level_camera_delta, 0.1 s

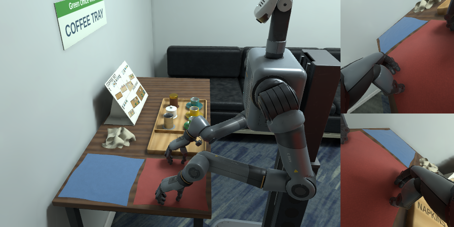R 16 851 1049, 0 100 -4, -100 0 8, 39, tips 17 19 123, 26 75 125, 6 75 125, -15 75 121. L -14 851 818, 1 100 6, 98 0 -18, 40, tips 16 -19 123, 26 -75 125, 6 -75 124, -15 -76 121. Base. Camera 868, -1 49 87, 100 2 0

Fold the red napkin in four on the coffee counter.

R501503500500500500501t500500500i500500500m500500500r500499500 L500504500500500499501t500500500i500500500m500499500r500500500 B500500500
